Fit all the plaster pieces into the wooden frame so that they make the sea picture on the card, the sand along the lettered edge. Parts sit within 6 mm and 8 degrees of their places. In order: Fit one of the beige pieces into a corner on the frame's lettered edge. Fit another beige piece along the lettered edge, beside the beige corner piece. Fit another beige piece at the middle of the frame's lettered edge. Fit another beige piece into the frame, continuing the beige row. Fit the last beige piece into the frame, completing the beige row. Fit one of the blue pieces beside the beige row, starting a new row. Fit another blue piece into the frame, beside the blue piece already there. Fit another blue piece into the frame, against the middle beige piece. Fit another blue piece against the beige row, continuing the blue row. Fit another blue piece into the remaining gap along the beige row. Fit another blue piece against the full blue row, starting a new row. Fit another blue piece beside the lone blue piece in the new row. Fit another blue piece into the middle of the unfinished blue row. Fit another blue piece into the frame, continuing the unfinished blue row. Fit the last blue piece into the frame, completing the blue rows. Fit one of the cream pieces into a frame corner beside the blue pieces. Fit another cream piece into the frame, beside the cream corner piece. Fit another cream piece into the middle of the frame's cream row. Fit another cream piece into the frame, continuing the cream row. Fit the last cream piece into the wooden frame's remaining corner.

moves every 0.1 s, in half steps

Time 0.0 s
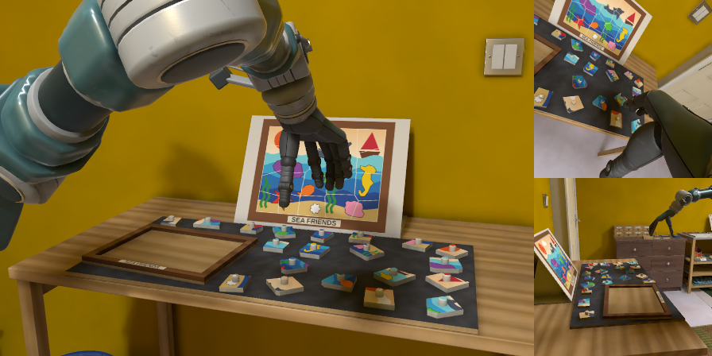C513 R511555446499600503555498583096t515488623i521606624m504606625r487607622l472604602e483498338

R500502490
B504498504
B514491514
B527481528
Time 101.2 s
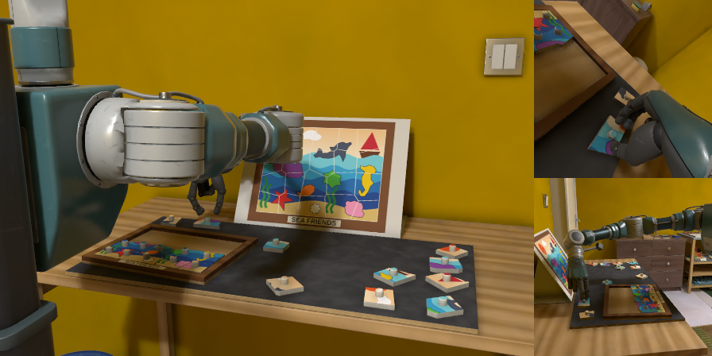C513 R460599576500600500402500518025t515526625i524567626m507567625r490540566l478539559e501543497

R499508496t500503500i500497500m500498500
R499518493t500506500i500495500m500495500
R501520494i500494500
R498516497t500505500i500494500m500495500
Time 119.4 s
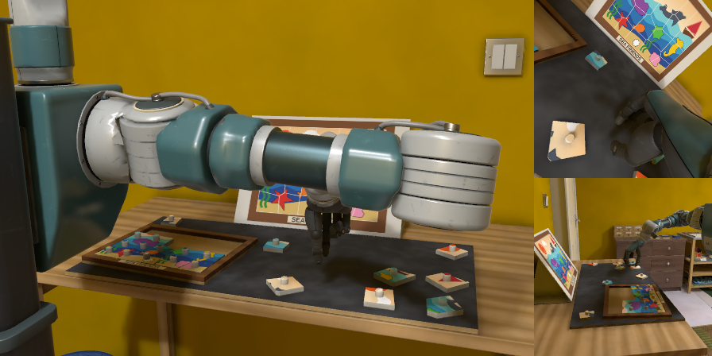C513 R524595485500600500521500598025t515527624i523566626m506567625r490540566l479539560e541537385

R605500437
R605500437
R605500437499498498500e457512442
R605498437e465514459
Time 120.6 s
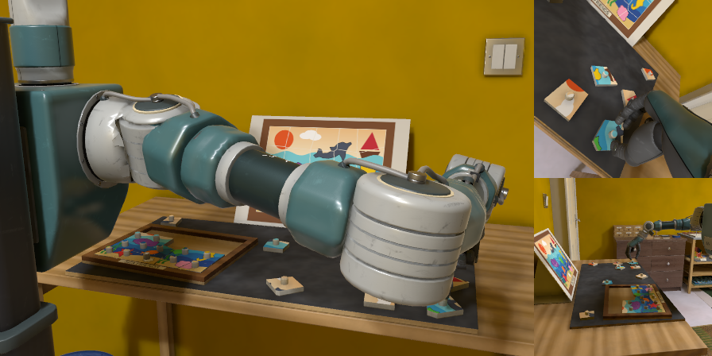C513 R569599458500600500519500598025t515527624i523566626m506567625r490540566l479539560e526544363

hold
hold
R500512503t500503500i500496500m500498500
R501524504t500505500i500494500m500495500
R501526504t500505500i500494500
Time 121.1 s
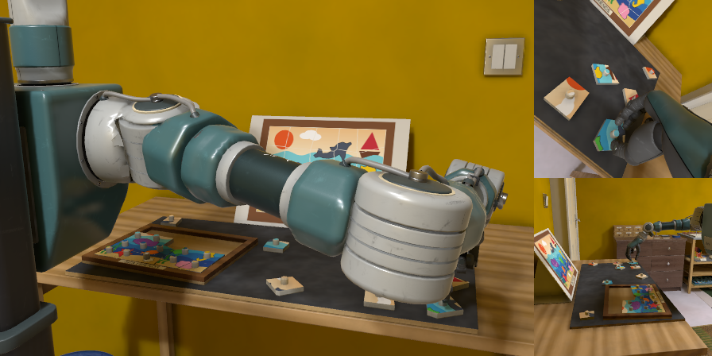C513 R569601458500600500519500598020t515529624i523563626m506565625r490540566l479539560e527544364

R498520501t500504500i500494500m500495500
R498510501t500504500i500494500m500495500
Rt500504500i500494499m500495500
R497500500t500504500i500493499m500495500
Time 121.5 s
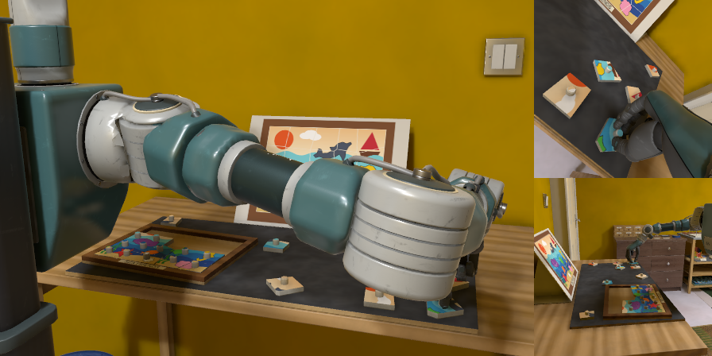C513 R569604458500600500519500598010t515533625i524557626m506558625r490540566l479539560e527544364

Rt500499500i500498499m500495500
Rt500502500m500499500
Rt501507498i499497499m500499499l500500499
Rt501513497i499496499m500498498r500500497l500500497
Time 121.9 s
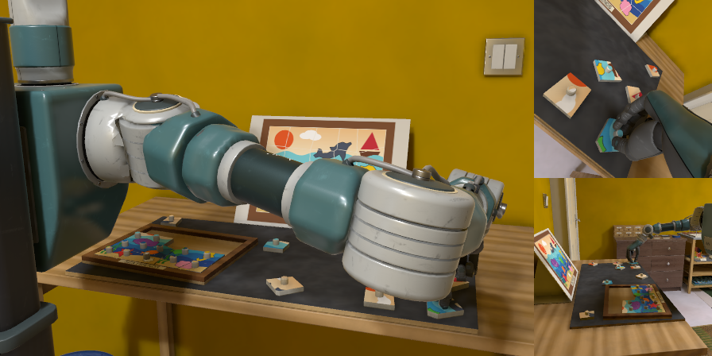C513 R569604458500600500519500598008t515533625i524556625m506557626r490540566l478539560e527544364

Rt501510497l501500497
R498496501i499495498m500496498r500500497
R497490502r500500497l501501498
R492474506500498500500l501500498
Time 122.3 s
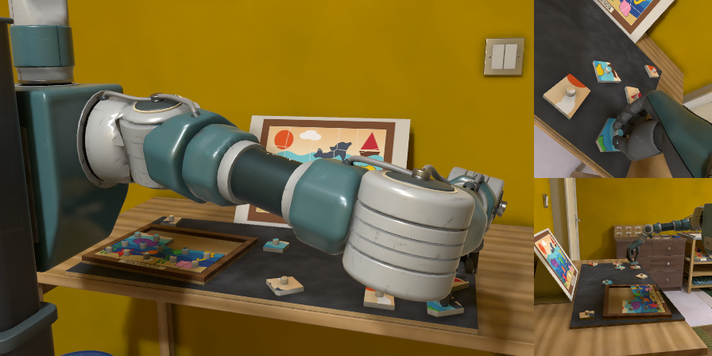C513 R569603458500600500519500598006t515535624i524555625m506557625r490540562l479540556e527544364

R482458512500496500500r500500497l500500498
R454452529500490500500r500501497l500500498e505502506
R425458544500482500500
R405474558500478500500r500501498l500501498
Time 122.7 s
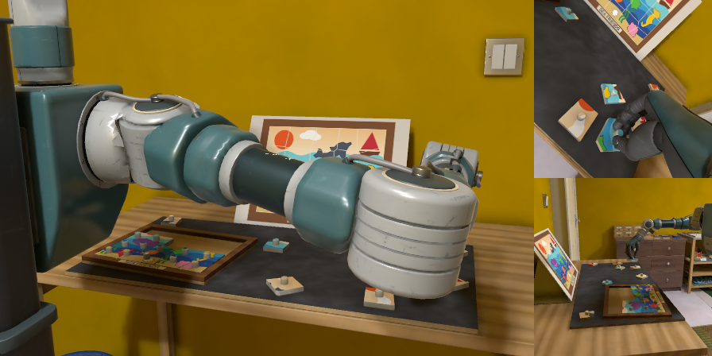C513 R558594465500600500510500600006t515535624i524555625m506557625r490541559l479540554e528543365

R397492564500476500500
R394500566500474500500e531490536
R393500565500474500500t501509497r500501499l500501499e536490548
R395500563500474500500e539486556
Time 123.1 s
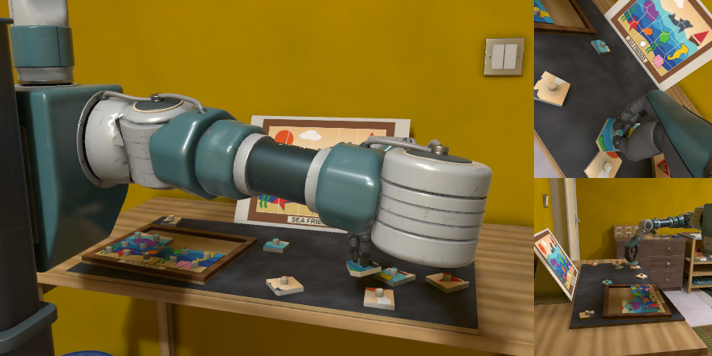C513 R539594477501600500494500600006t515535624i524555625m506557625r490541558l478541552e534540373

R393500565501474502500e542482569
R393498565501474502500r499501499l500500499e544480580
R393498565500474500500
R395500563500474500500
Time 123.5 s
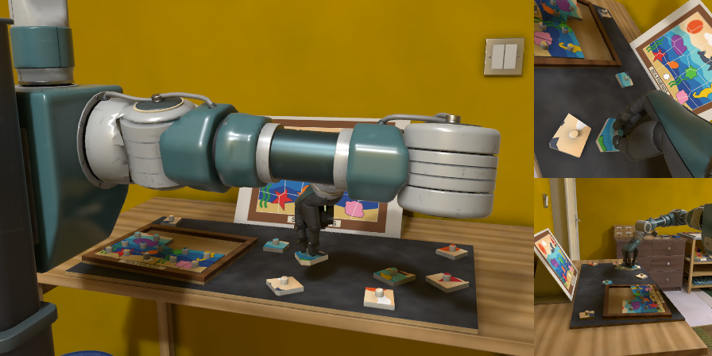C513 R514594493501600499472501596006t515535624i524555625m506557625r490542556l478541551e544536390

R395500563501476502500
R393500562501476502500t502510497i499494498m499495498e523474619
R392500563501474502500t502511497i498494498e515470628
R392498563500474500500t502512497i498493498m500494498e505472634
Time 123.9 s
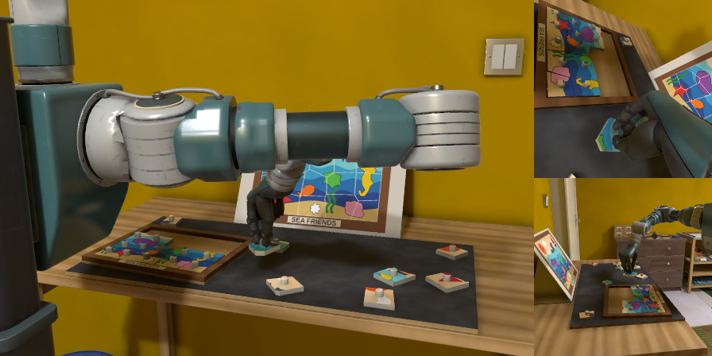C513 R495594505500600500457501590006t515535624i524555625m506556625r489542556l478541551e549530417

R393498562500474500500e492476634
R395498561501476502500r500501499e480482629
R393500562501476502500t501512496
R395500563501474502500
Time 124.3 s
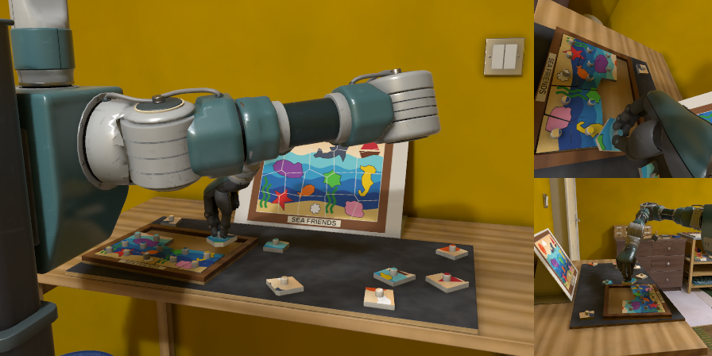C513 R469594521500600499439501579005t516535625i524555626m507556625r490543556l478541551e545525446

R396500562503474500500
R407504553503478500500e446498602
R421510545500482500500
R445520531500488500500
